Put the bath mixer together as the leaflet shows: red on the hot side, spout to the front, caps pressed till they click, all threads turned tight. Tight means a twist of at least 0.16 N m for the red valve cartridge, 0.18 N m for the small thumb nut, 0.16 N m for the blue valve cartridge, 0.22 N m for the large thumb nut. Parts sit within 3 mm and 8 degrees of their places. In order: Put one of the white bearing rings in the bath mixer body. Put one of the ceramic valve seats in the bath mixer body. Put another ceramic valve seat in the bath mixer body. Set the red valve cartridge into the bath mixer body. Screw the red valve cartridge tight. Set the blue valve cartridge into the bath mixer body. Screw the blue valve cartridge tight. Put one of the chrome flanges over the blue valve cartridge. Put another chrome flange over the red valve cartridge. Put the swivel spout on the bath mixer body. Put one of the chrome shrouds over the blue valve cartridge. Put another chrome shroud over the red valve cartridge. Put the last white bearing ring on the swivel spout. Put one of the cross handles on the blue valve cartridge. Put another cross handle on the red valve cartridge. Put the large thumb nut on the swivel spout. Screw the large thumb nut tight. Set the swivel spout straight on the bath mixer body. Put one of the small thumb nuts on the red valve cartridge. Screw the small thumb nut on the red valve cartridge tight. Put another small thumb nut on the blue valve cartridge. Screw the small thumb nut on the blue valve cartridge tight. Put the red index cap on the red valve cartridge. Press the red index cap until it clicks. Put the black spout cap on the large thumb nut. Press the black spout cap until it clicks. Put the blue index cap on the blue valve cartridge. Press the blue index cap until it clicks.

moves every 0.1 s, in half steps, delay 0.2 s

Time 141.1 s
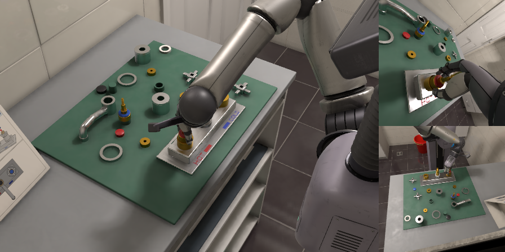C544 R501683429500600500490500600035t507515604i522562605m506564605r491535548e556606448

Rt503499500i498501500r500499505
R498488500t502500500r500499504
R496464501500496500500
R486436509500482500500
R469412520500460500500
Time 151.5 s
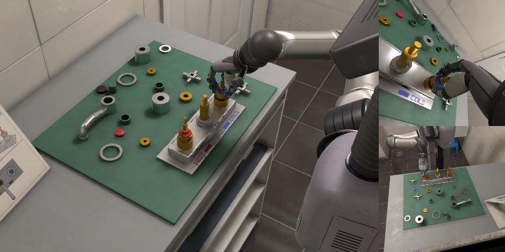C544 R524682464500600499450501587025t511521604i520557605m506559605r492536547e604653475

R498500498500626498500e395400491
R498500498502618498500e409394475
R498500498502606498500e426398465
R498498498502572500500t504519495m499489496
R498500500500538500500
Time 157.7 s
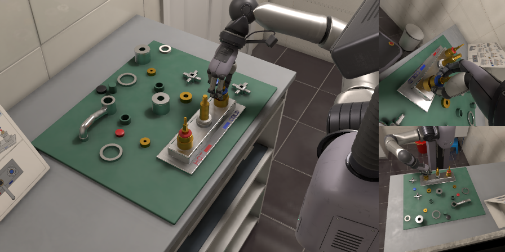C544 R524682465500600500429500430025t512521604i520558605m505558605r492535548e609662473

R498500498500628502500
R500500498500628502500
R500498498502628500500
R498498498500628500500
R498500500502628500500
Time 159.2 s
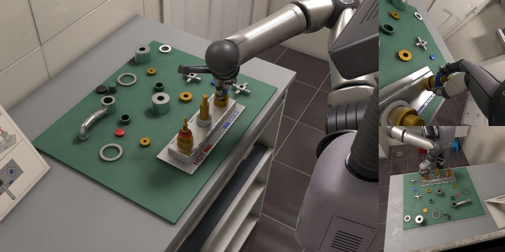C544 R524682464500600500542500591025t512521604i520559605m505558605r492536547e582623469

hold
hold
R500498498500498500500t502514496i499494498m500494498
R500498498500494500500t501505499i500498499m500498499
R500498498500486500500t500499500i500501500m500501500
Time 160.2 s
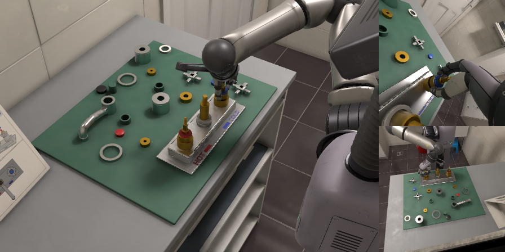C544 R524682465500600499521501598033t513517604i520562605m505562605r492536547e588626470

R499498496500372502500i500503500r500499505
R500498498502372500500i500502501m500501501r500499504e588682502
R500498500502374500500r500499504e578650481
R502500500502374500500
R502500502502374500500
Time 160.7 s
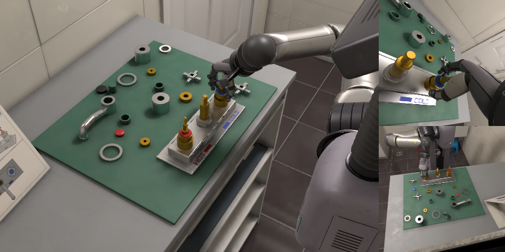C544 R524682464500600499432501574042t513512604i520567605m505567605r492534554e608659473

R500498502502372502500r500500501
R498498500502370500500
R498498500502370502500
R498498498500372500500
R498500500500372502500
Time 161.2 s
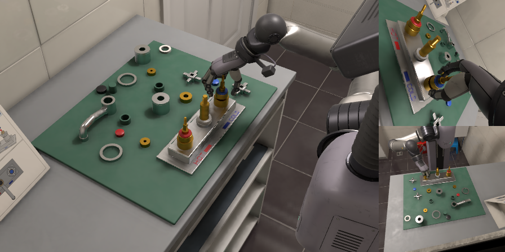C544 R524682465501600500403501478042t513512604i520567606m505566606r492534556e613670470

R500498500500372500500
R500498500500372502500
R500498498500372500500
R498498498500372500500
R497498497500372500500
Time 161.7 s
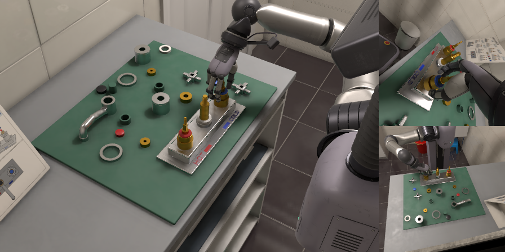C544 R524682465501600500462501408042t513512604i520567606m505566606r492534556e603652475

R497498497500372502500
R498500498498380502500
R499498496498394500500
R500500498500428500500
R500498498
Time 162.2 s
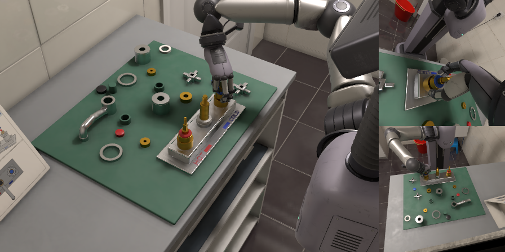C544 R524682465500600500542500409042t513512604i520567606m505566606r492534556e584635474

hold
hold
hold
Rt500504501i500495500m500495500
R498498498500502500500t500512501i500488500m500488500
R498498498500504500500t500505499i499497499m500497499
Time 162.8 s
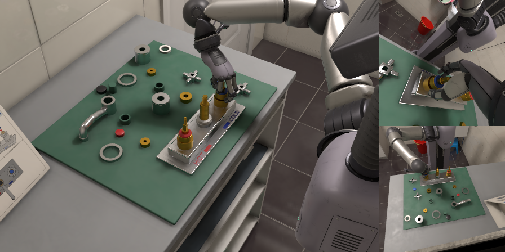C544 R524682465500600500555500417041t513512604i520566606m505566606r492534556e581634473

Rt500502500i500497500m500497500
R500500498500504500500t500504499i500497499m500497499
Rt501512498i500492499m500493499r500500498
R500500498500504500500t502520495i499489498m500490497
R500498498500506500500t502521494i498489498m500490497r500500497
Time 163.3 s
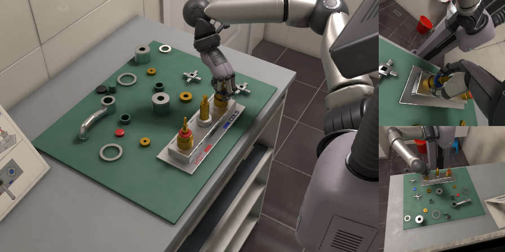C544 R524682465500600500554500416027t512519605i520559605m505559605r492534556e581634474

R500498498500514500500t502521494
R500498498500528500500i498490497r500500498
R500500498500560500500r500500498
R500500498502594500500m500491496r500500498
R500498498502618500500
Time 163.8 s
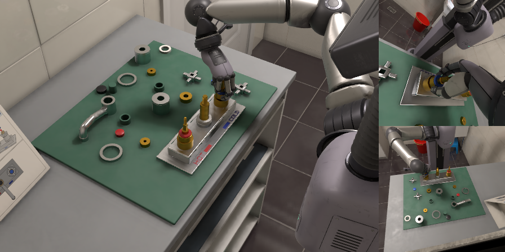C544 R524682465500600500539500408024t512520604i520557605m505557605r492534552e584635474

R500498498500626500500t504521494r500500498
R500500498498626500500
R500500498498626500500
R501500496500626500500t504520494r500501498e571620483
R498498498500628500500
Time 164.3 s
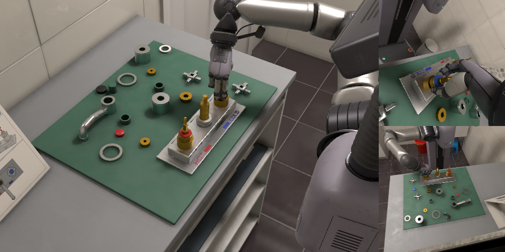C544 R524682465501600500451501413024t511521604i520557605m505558605r492534549e604652475

R500498498500628500500
R500498498500628500500
R500500498502628502500r500501499
R500498498502628500500
R500498498502628500500
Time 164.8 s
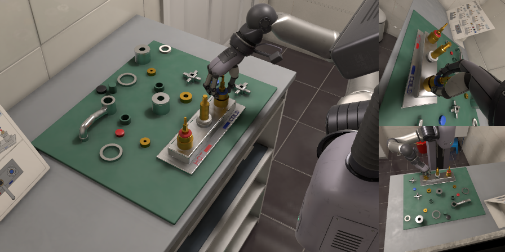C544 R524683465501600499401501489024t511520604i520557605m505557605r492535547e614669470

R500498498502628500500
R500498498502628500500
R499500496502628500500
R498500498502628500500
R498498498502628498500
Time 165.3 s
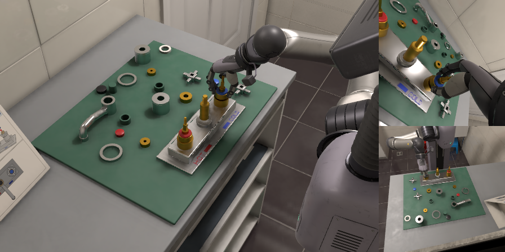C544 R524683465500600499433501574024t512521604i520558605m505558605r492536547e608659473

R500498498502628498500t505520494
R498500498503626497500e394376486
R498500498503620497500e404376470
R498498498503606497500e423384460
R500498498502574498500
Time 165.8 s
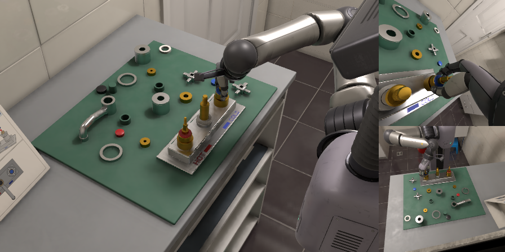C544 R524683465499600499512501599024t512521604i520558605m505558605r492536547e587633473

Re476460480
hold
hold
hold
Rt503515496i499491498m500493498
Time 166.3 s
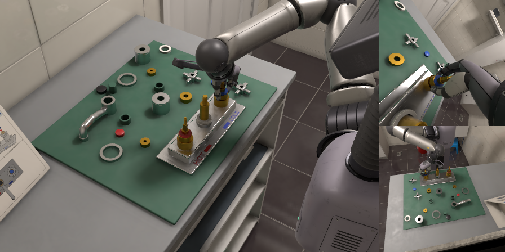C544 R524683465500600500550500586024t513521604i520558605m505558605r492536547e581624469

R498498498500496500500t501505499i500497499m500498499e501490494
R498498498500486500500t500499500i500501500m500501500e508486492
R498498500500472500500t500498500i500502500m500502500
R500498500500438500500t500497500i500503500m500503500
R500500498500406500500t500496500i500504500m500504500e576556526
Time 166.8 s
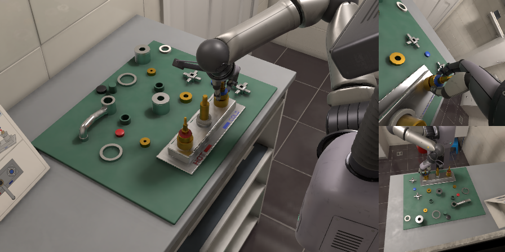C544 R524683465500600500544500590028t513519605i520560605m505559605r492536547e582622468

R501500496500382500500t500493500i500506500m500507500r500499504e600608539
R499500496500374500500m500505500e600660539
R497498497500372500500t499496500r500499504
R500498500502372500500r500499505e590678500
R502498500502372500500
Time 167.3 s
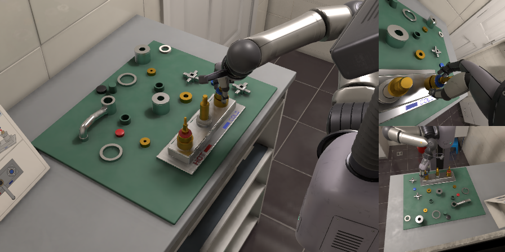C544 R524683464500600498456501590042t513512605i520566605m505566605r492534551e601645475

R504500501502374500500r500500504
R502500500502374500500r500500502
R500500500502372500500t500501500
R498500500502370502500
R498498500500370502500e501480504
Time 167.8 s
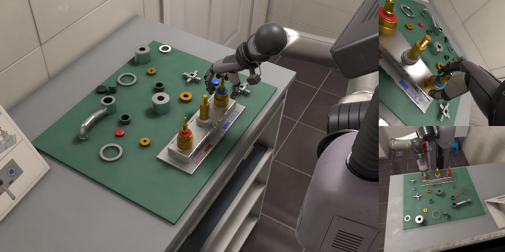C544 R524683464501600500401501516042t512512605i520566605m505566605r492534555e613670470

R498498500500372502500
R498498500500372500500
R498498498500372502500
R498498498500372500500
R498498498500372502500
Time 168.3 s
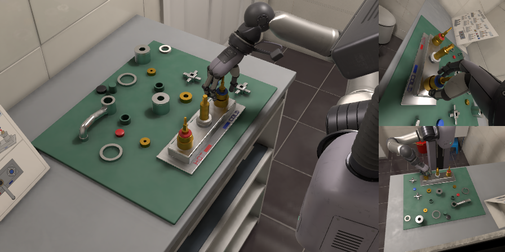C544 R524683465501600500430500428042t513512605i520566605m505566605r492534555e609661473

R498498498500372502500
R498498498500372502500
R498498498500372500500
R498498498500380500500
R498498498500394500500
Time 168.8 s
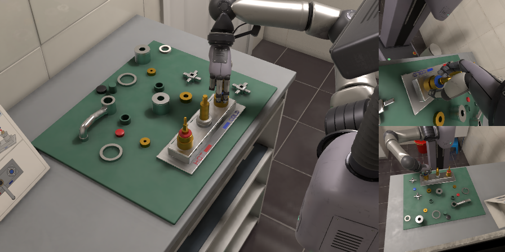C544 R524683465500600500509500400042t513512605i520566605m505566605r492534555e591641475

R500498498500428500500
hold
R500500498
hold
hold
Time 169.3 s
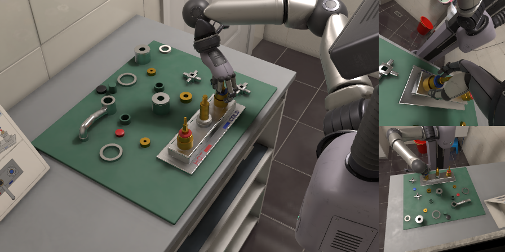C544 R524683465500600500556500417042t513512605i520566605m505566605r492534555e581635474

hold
R500498498
Rt500508500i499491500m500492500
R500498498500502500500t500502500i499499500m500499500
Rt501509498i499496499m500496499r500500499
R500498498500504500500t500504500i500495500m500495500r499500500
Ri500496500m500496500r499500500
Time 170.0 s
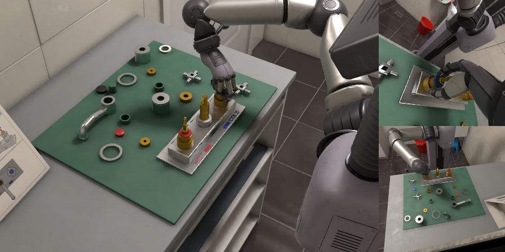C544 R524683465500600500555500417034t513516605i520562605m505563605r492534555e581635474

R500498498500504500500t500497501i500496501m500496501r500500501
Rt500501500i500499500
R500500498500504500500t501509498i500496499m500497499r501500499
R500500498500508500500t501517496i499493498m500494497r500500497
R500500498500518500500t502520494i499490497m500491496
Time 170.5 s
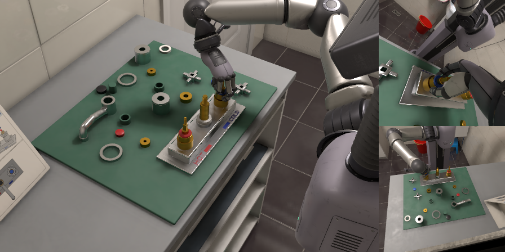C544 R524682465500600500553500415028t513518605i520558606m505558606r492534556e581635474

R500498498500544500500r500500497
R500498498502578500500t502519494i499490497m500491497
R500498498500608500500t502519495r500500498
R500498498500622500500r500500498
R500498498500626500500t503519495r500500498
